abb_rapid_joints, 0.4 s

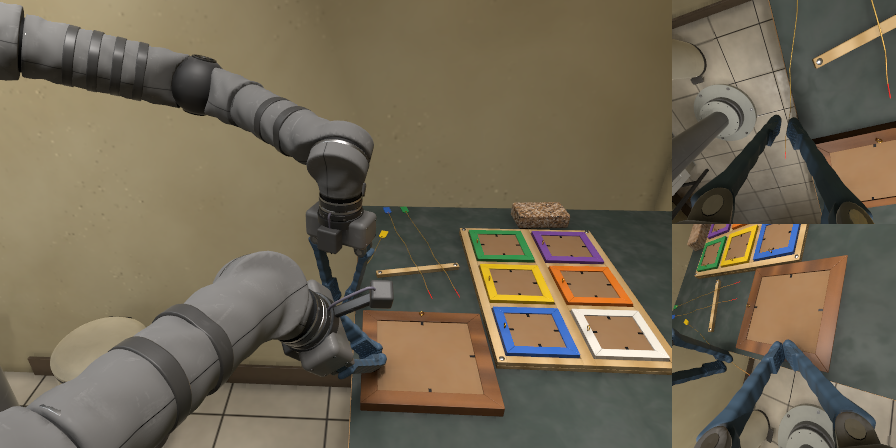R joints 64 37 -85 97 -147 53 -132, 633 -69 33, 51 39 -76, 24 -92 -32, 0. L joints 70 19 -82 71 -140 103 -102, 603 88 10, -1 0 -100, 85 -53 0, 10. Camera 561 -569 538, 5 86 -51, 100 -6 -1
T_ROB_R: MoveAbsJ [64.2,37.3,-85.3,97.2,-146.6,53.3,-132.0], vmax, fine, tool0;
T_ROB_R: g_MoveTo 0.0;
T_ROB_L: MoveAbsJ [70.1,18.7,-82.4,70.9,-139.7,102.6,-102.1], vmax, fine, tool0;
T_ROB_L: g_MoveTo 10.0;

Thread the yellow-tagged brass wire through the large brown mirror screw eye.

T_ROB_R: MoveAbsJ [63.8,37.0,-85.4,96.7,-146.6,52.9,-131.9], vmax, fine, tool0;
T_ROB_L: MoveAbsJ [68.6,21.0,-82.1,77.6,-144.0,99.4,-95.6], vmax, fine, tool0;
